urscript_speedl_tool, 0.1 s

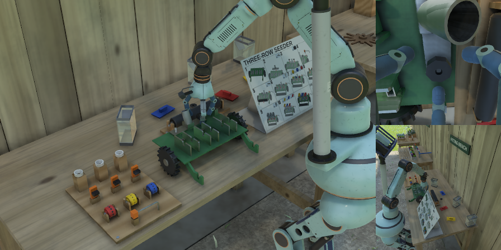R 13 958 1534, -5 100 0, -12 -1 99, 64, tips 0 -40 147, 34 20 146, -34 20 147. Base. Camera 1054, -2 55 84, 100 4 0

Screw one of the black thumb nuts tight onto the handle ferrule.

speedl(in_tool([0.000, 0.000, 0.000, 0.06, -0.19, -1.21]), a=5)
rq_move(141)
set_thumb([0.000, 0.000, 0.000])
set_index([0.000, 0.000, 0.000])
set_middle([0.000, 0.000, 0.000])
set_base([0.000, 0.000, 0.00])
